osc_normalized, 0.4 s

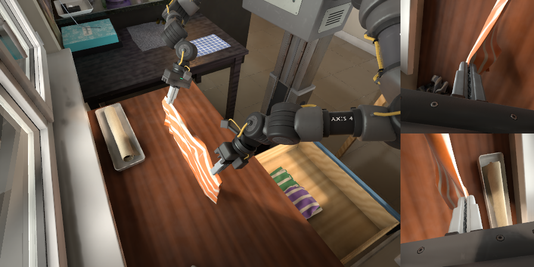R 540 -73 993, 55 21 -81, 83 -4 55, 2. L 557 302 992, 53 -18 -83, -84 3 -55, 2. Camera 783 602 1606, -32 -57 -76, -86 51 -1

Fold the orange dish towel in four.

[-0.112, 0.005, -0.075, -0.006, -0.032, 0.008, 1.00, -0.112, 0.028, -0.073, 0.002, -0.036, -0.002, 0.97]
